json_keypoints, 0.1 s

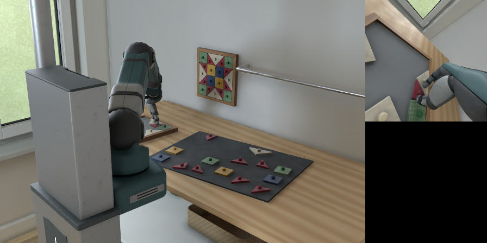R 573 528 38, 16 -17 -97, 44 89 -8, 13, tips 15 27 124, 15 66 125, 7 43 74. Base. Camera -555 -965 710, 61 71 -34, 76 -65 0
{"arm": {"points": [553.5, 547.6, 155.1, 565.3, 513.0, 39.7, 579.8, 542.1, 37.0], "thumb": [15.1, 27.0, 123.9], "index": [15.4, 66.2, 125.2], "middle": [6.6, 43.1, 73.6]}, "base": [0.0, 0.0, 0.000]}

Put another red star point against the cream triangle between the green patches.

{"arm": {"points": [553.5, 537.8, 173.6, 564.8, 503.0, 58.1, 579.7, 531.9, 55.5], "thumb": [15.1, 26.6, 123.9], "index": [15.3, 66.2, 125.1], "middle": [6.6, 43.2, 73.7]}}
